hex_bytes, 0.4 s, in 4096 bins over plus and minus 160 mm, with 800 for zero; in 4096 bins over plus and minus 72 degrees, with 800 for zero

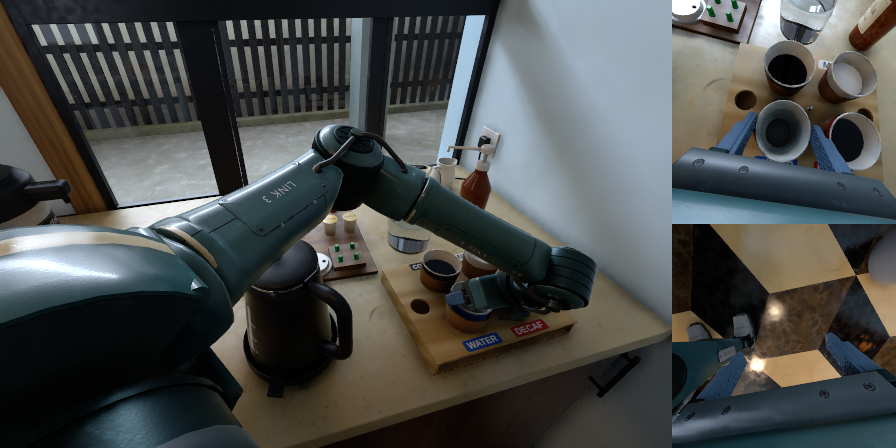R 302 933 -293, 1 100 -1, 73 -1 -68, 110. L 252 455 390, -12 82 56, 98 -1 21, 74. Base. Head 44 37. Camera 1420, 0 60 80, 100 0 0

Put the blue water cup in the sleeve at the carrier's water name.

8008008008008008000007C480084F800800800333800800800800800
